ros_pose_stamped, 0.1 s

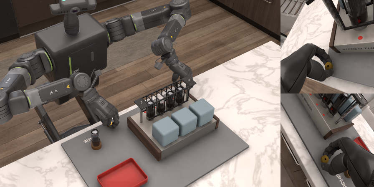R 422 -93 29, 0 0 -100, 91 41 0, 18, tips 15 29 124, 23 63 125, 7 61 125, -10 43 56, -22 42 51. L 461 278 28, 0 0 -100, -87 -48 1, 17, tips 15 -29 125, 23 -61 125, 6 -62 125, -10 -43 56, -22 -42 50. Base. Camera 1252 -612 1076, -57 47 -67, 64 77 -1
right_pose: {position: {x: 0.4220, y: -0.0930, z: 0.0292}, orientation: {x: -0.543, y: -0.840, z: 0.001, w: 0.002}}
right_gripper: {position: 0.0178}
right_thumb: {thumb_x: 0.0147, thumb_y: 0.0290, thumb_z: 0.1243}
right_index: {index_x: 0.0234, index_y: 0.0627, index_z: 0.1253}
right_middle: {middle_x: 0.0068, middle_y: 0.0608, middle_z: 0.1252}
right_ring: {ring_x: -0.0101, ring_y: 0.0431, ring_z: 0.0557}
right_little: {little_x: -0.0219, little_y: 0.0417, little_z: 0.0505}
left_pose: {position: {x: 0.4610, y: 0.2780, z: 0.0283}, orientation: {x: 0.862, y: -0.508, z: -0.002, w: 0.002}}
left_gripper: {position: 0.0173}
left_thumb: {thumb_x: 0.0150, thumb_y: -0.0293, thumb_z: 0.1247}
left_index: {index_x: 0.0231, index_y: -0.0610, index_z: 0.1252}
left_middle: {middle_x: 0.0061, middle_y: -0.0621, middle_z: 0.1248}
left_ring: {ring_x: -0.0098, ring_y: -0.0427, ring_z: 0.0556}
left_little: {little_x: -0.0222, little_y: -0.0421, little_z: 0.0505}
base: {forward: 0.0000, left: 0.0000, turn_left: 0.000}

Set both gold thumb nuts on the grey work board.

right_pose: {position: {x: 0.4221, y: -0.0923, z: 0.0281}, orientation: {x: -0.547, y: -0.837, z: 0.001, w: 0.003}}
right_gripper: {position: 0.0037}
right_thumb: {thumb_x: 0.0147, thumb_y: 0.0300, thumb_z: 0.1243}
right_index: {index_x: 0.0234, index_y: 0.0617, index_z: 0.1253}
right_middle: {middle_x: 0.0068, middle_y: 0.0598, middle_z: 0.1252}
right_ring: {ring_x: -0.0100, ring_y: 0.0426, ring_z: 0.0558}
right_little: {little_x: -0.0215, little_y: 0.0417, little_z: 0.0505}
left_pose: {position: {x: 0.4612, y: 0.2781, z: 0.0281}, orientation: {x: 0.862, y: -0.508, z: -0.001, w: 0.002}}
left_gripper: {position: 0.0038}
left_thumb: {thumb_x: 0.0160, thumb_y: -0.0293, thumb_z: 0.1247}
left_index: {index_x: 0.0231, index_y: -0.0610, index_z: 0.1262}
left_middle: {middle_x: 0.0061, middle_y: -0.0611, middle_z: 0.1248}
left_ring: {ring_x: -0.0099, ring_y: -0.0421, ring_z: 0.0562}
left_little: {little_x: -0.0218, little_y: -0.0421, little_z: 0.0505}
base: {forward: -0.0001, left: 0.0000, turn_left: 0.000}
